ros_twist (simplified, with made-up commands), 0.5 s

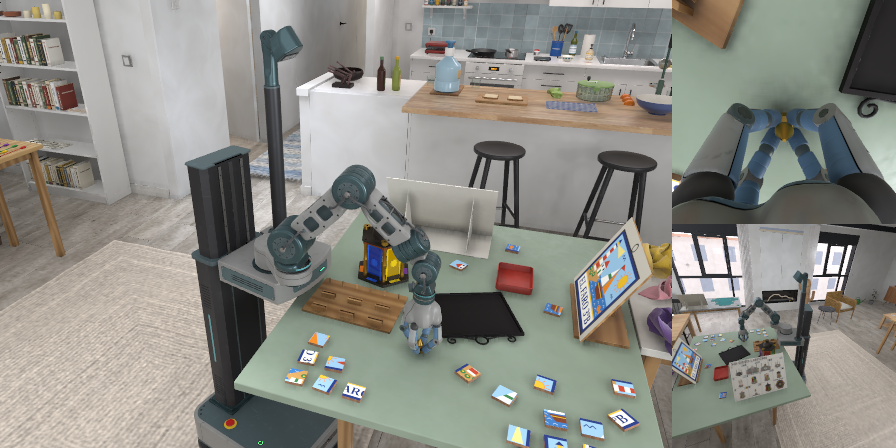R 581 14 825, 0 0 -100, 100 0 0, 17, tips 0 -17 158, 18 0 158, 0 18 158, -17 0 159. Base. Camera 1040 -1070 1801, -51 73 -45, 82 57 0

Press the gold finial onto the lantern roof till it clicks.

twist: {linear: {x: -0.006, y: 0.005, z: 0.023}, angular: {x: 0.00, y: 0.00, z: 0.00}}
gripper: {position: 0.000}
thumb: {thumb_x: 0.000, thumb_y: 0.005, thumb_z: -0.006}
index: {index_x: -0.018, index_y: 0.000, index_z: -0.010}
middle: {middle_x: 0.000, middle_y: -0.026, middle_z: -0.011}
ring: {ring_x: 0.026, ring_y: 0.000, ring_z: -0.009}
cmd_vel: {linear: {x: 0.000, y: 0.000}, angular: {z: 0.000}}
